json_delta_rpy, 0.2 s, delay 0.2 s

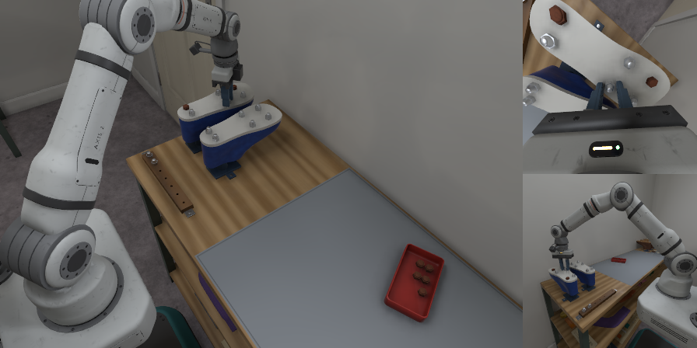R 603 319 153, 0 0 -100, 75 66 0, 24. Base. Camera 148 -484 810, 40 55 -73, 82 -57 2

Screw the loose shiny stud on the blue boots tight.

{"arm": {"position": {"x": 0.1, "y": -0.1, "z": -0.6}, "rotation": {"roll": 0.0, "pitch": 0.0, "yaw": 24.0}}}
